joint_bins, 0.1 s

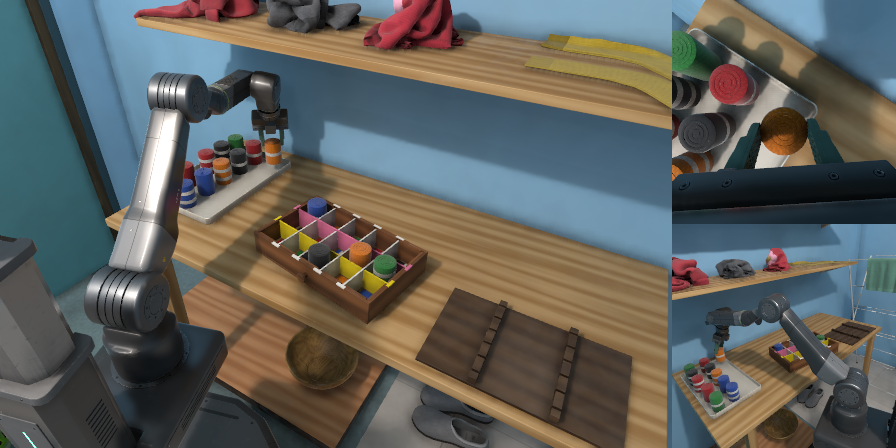R joints -1 55 41 7 66 -21, 809 -22 113, 32 12 -94, 34 -94 0, 51. Torso joints 322. Base. Camera -441 -540 768, 78 19 -60, 24 -97 1

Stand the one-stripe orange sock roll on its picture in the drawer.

132 118 139 129 127 124 83 128 128 128 128
